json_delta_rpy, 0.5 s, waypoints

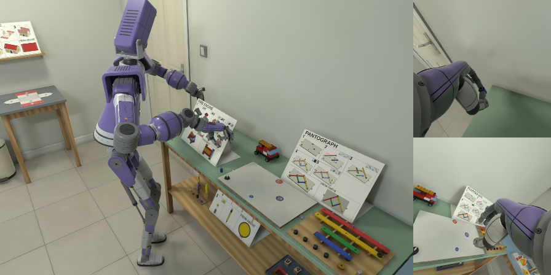R 457 -317 291, 40 -9 -91, 92 4 40, 42, tips 15 18 124, 24 75 125, 6 76 125, -10 40 66. L 435 516 145, 31 6 -95, -19 -97 -12, 4, tips 18 -33 106, 18 -58 108, 6 -45 63, -10 -42 56. Base. Camera 265 -1497 981, 8 87 -48, 100 -10 -1

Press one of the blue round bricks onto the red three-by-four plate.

{"right": {"position": {"x": 0.1, "y": 0.2, "z": 0.1}, "thumb": {"thumb_x": -0.5, "thumb_y": -0.5, "thumb_z": 0.0}, "index": {"index_x": 0.5, "index_y": -0.2, "index_z": 0.0}, "middle": {"middle_x": 0.0, "middle_y": -0.5, "middle_z": 0.0}, "ring": {"ring_x": 0.0, "ring_y": 0.0, "ring_z": 0.1}}, "left": {"position": {"x": 36.6, "y": -15.7, "z": 70.0}, "rotation": {"roll": 11.2, "pitch": -0.6, "yaw": -3.5}, "grip": 0.00, "thumb": {"thumb_x": 0.2, "thumb_y": -5.4, "thumb_z": -2.2}, "index": {"index_x": 1.2, "index_y": 7.1, "index_z": -3.6}, "middle": {"middle_x": 0.0, "middle_y": 0.0, "middle_z": -0.1}, "ring": {"ring_x": 0.0, "ring_y": 0.4, "ring_z": 0.7}}, "base": {"forward": 0.1, "left": -0.1, "turn_left": 0.0}}
